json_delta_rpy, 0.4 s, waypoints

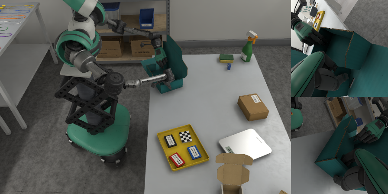R 560 -117 785, 31 12 -94, -39 92 -1, 8, tips 15 37 124, 24 60 125, 6 60 124, -10 43 56, -22 42 52. L 517 94 785, 34 3 -94, -3 100 2, 0, tips 27 -43 123, 17 -49 124, 6 -45 62, -10 -43 56, -22 -42 50. Base. Camera 534 -1371 1917, -8 71 -70, 100 5 -6

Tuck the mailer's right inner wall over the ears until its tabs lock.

{"right": {"position": {"x": -1.7, "y": 0.6, "z": -21.2}, "rotation": {"roll": 0.0, "pitch": 1.4, "yaw": 0.0}, "grip": 0.00, "thumb": {"thumb_x": 1.0, "thumb_y": 6.0, "thumb_z": -1.8}, "index": {"index_x": 0.0, "index_y": -1.6, "index_z": 0.0}, "middle": {"middle_x": 0.0, "middle_y": -2.5, "middle_z": -0.8}, "ring": {"ring_x": 0.0, "ring_y": -0.8, "ring_z": 1.2}, "little": {"little_x": 0.6, "little_y": -0.8, "little_z": 0.1}}, "left": {"position": {"x": 1.0, "y": 0.2, "z": -1.5}, "rotation": {"roll": -0.3, "pitch": -0.1, "yaw": 0.0}, "thumb": {"thumb_x": -5.9, "thumb_y": -34.5, "thumb_z": -20.3}, "index": {"index_x": 7.7, "index_y": 32.2, "index_z": -21.6}, "middle": {"middle_x": 0.0, "middle_y": 0.1, "middle_z": 0.1}, "ring": {"ring_x": -0.2, "ring_y": 0.7, "ring_z": -0.3}, "little": {"little_x": 0.2, "little_y": 0.0, "little_z": 0.1}}, "base": {"forward": 0.0, "left": 0.1, "turn_left": 0.0}}
